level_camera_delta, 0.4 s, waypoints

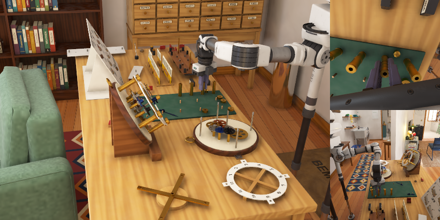R 194 802 1718, -1 100 0, 83 1 56, 14. Base. Camera 848, 1 48 88, 100 -2 0

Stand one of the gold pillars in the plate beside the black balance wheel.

R500482499500500500486 B500500500
